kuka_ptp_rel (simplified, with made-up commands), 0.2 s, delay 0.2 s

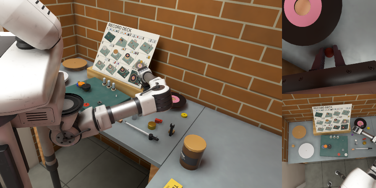R joints 0 104 -101 95 -100 83 104, 705 374 23, 40 -6 -91, -15 -99 0, 23. Torso joints 623. Base. Camera 340 -595 719, 23 82 -52, 97 -22 8

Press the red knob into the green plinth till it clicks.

PTP_REL {A1 1.62, A2 2.66, A3 3.76, A4 4.24, A5 2.40, A6 1.63, A7 -1.20}
GRIP(0.0)
SET_torso({t1 -0.9})
